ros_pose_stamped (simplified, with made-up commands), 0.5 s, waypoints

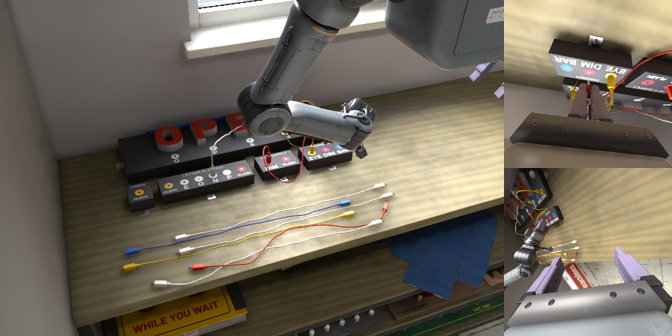R 209 -319 240, 13 51 -85, -18 -83 -53, 94. L 371 59 52, 64 0 -77, 0 100 0, 11. Base. Camera -693 687 897, 74 -27 -62, -34 -94 0
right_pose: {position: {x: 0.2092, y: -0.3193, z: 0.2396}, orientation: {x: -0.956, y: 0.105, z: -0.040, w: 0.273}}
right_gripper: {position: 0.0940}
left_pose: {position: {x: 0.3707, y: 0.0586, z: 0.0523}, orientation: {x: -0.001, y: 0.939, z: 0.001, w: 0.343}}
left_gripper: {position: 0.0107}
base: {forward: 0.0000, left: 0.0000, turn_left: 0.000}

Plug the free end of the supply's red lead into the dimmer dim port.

right_pose: {position: {x: 0.2095, y: -0.3195, z: 0.2397}, orientation: {x: -0.955, y: 0.105, z: -0.040, w: 0.273}}
left_pose: {position: {x: 0.3700, y: 0.0567, z: 0.0403}, orientation: {x: 0.000, y: 0.940, z: 0.001, w: 0.342}}
left_gripper: {position: 0.0000}
